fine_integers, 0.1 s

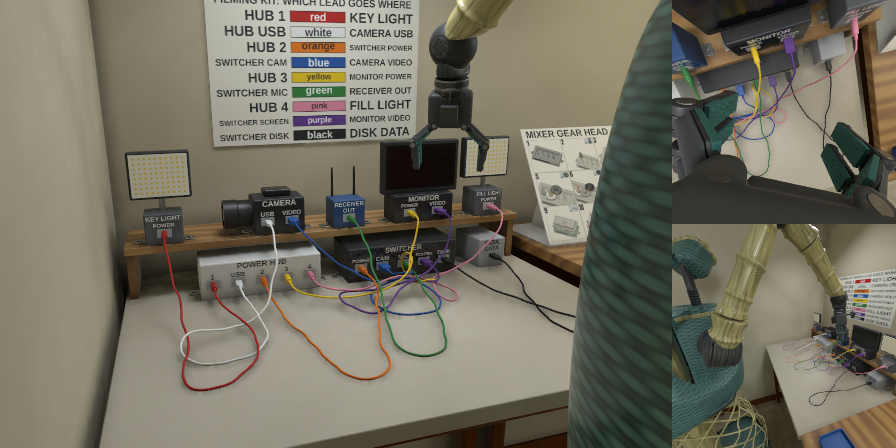R 683 -411 261, 9 -13 -99, -83 -56 0, 110. Base. Camera 21 451 431, 73 -63 -26, -65 -76 -1
68331,-41117,26075,27043,-14296,2214,11022,0,0,0

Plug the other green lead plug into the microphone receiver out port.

68130,-42602,26638,26693,-14708,2322,11016,5,0,-5
